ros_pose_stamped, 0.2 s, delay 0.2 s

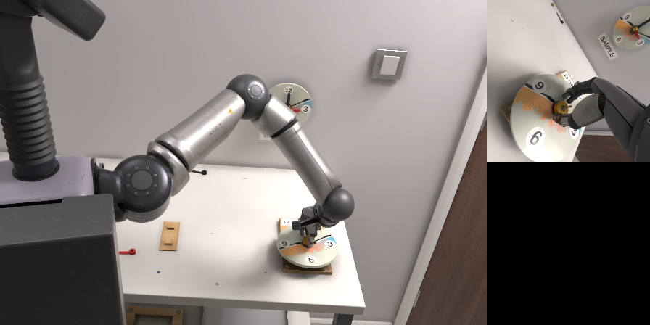R 186 -553 61, 0 0 -100, 100 -6 0, 31, tips 13 17 105, 20 60 105, 5 60 105, -8 34 55. Base. Camera -613 -147 830, 81 -23 -54, -24 -97 6
pose: {position: {x: 0.1860, y: -0.5534, z: 0.0613}, orientation: {x: -0.730, y: -0.684, z: 0.002, w: 0.000}}
gripper: {position: 0.0306}
thumb: {thumb_x: 0.0128, thumb_y: 0.0172, thumb_z: 0.1046}
index: {index_x: 0.0198, index_y: 0.0605, index_z: 0.1050}
middle: {middle_x: 0.0052, middle_y: 0.0604, middle_z: 0.1051}
ring: {ring_x: -0.0083, ring_y: 0.0336, ring_z: 0.0551}
base: {forward: 0.0000, left: 0.0000, turn_left: 0.000}

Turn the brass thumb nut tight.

pose: {position: {x: 0.1846, y: -0.5520, z: 0.0610}, orientation: {x: -0.378, y: -0.926, z: 0.001, w: 0.003}}
gripper: {position: 0.0298}
thumb: {thumb_x: 0.0127, thumb_y: 0.0180, thumb_z: 0.1045}
middle: {middle_x: 0.0052, middle_y: 0.0598, middle_z: 0.1051}
ring: {ring_x: -0.0084, ring_y: 0.0341, ring_z: 0.0551}
base: {forward: 0.0000, left: -0.0001, turn_left: 0.000}
